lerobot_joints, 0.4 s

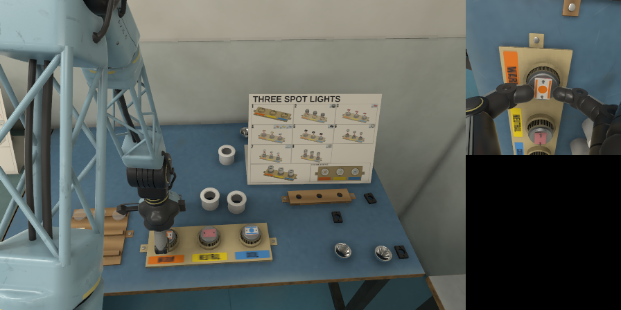R joints 9 33 0 139 -1 8 -7, 472 -63 47, 0 0 -100, 100 -1 0, 25, tips 0 -25 158, 30 118 162, 0 23 160, -30 117 163. Torso joints 541. Base. Camera -16 -194 873, 69 -7 -72, -8 -100 2
{"j1.pos": 8.9, "j2.pos": 33.3, "j3.pos": 0.2, "j4.pos": 138.8, "j5.pos": -0.8, "j6.pos": 7.8, "j7.pos": -7.3, "grip.pos": 17, "thumb_x.pos": 0.0, "thumb_y.pos": -25.3, "thumb_z.pos": 157.8, "index_x.pos": 30.3, "index_y.pos": 118.4, "index_z.pos": 161.7, "middle_x.pos": 0.0, "middle_y.pos": 23.5, "middle_z.pos": 160.1, "ring_x.pos": -30.3, "ring_y.pos": 117.4, "ring_z.pos": 162.9, "t1.pos": 541.0, "forward.pos": 0.0, "left.pos": 0.0, "turn_left.pos": 0.0}

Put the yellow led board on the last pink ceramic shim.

{"j1.pos": 8.9, "j2.pos": 32.6, "j3.pos": 0.2, "j4.pos": 138.9, "j5.pos": -0.8, "j6.pos": 8.4, "j7.pos": -7.3, "grip.pos": 17, "thumb_x.pos": 0.0, "thumb_y.pos": -25.7, "thumb_z.pos": 158.0, "index_x.pos": 30.3, "index_y.pos": 123.8, "index_z.pos": 157.6, "middle_x.pos": 0.0, "middle_y.pos": 23.7, "middle_z.pos": 160.0, "ring_x.pos": -30.3, "ring_y.pos": 123.5, "ring_z.pos": 157.2, "t1.pos": 541.0, "forward.pos": -0.1, "left.pos": 0.0, "turn_left.pos": 0.0}
